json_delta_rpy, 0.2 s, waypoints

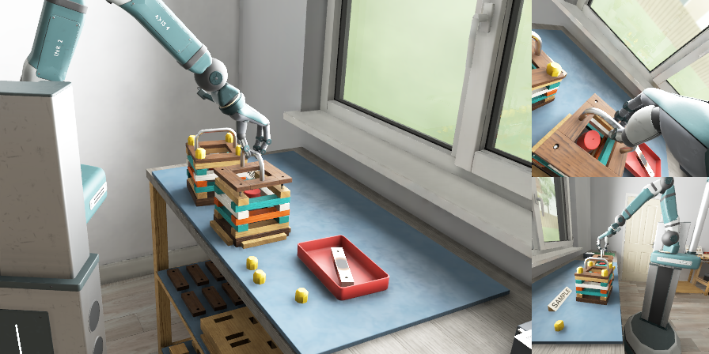R 290 -427 230, -2 -1 -100, 48 -88 0, 5, tips 15 37 125, 24 57 125, 7 57 125. Base. Camera -1036 -507 714, 92 3 -38, 4 -100 3

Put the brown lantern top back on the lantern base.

{"arm": {"position": {"x": 0.0, "y": 0.0, "z": -3.7}, "grip": 0.02, "thumb": {"thumb_x": -0.1, "thumb_y": 2.4, "thumb_z": -0.4}, "index": {"index_x": -0.6, "index_y": -0.9, "index_z": 0.0}, "middle": {"middle_x": -0.1, "middle_y": -1.2, "middle_z": -0.6}}}
